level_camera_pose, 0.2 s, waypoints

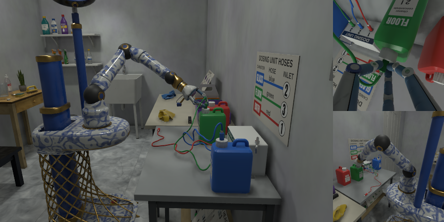R 205 318 1240, 73 54 -43, 53 -5 84, 5, tips 0 -22 143, 3 2 146, -5 2 147. Base. Camera 529, 0 27 96, 100 2 0
R551579560573554457553495584005t500500500i500500500m500500500 B500500500

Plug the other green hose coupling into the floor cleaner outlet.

R551579560573553457553496585029t500498499i486492489m517491488
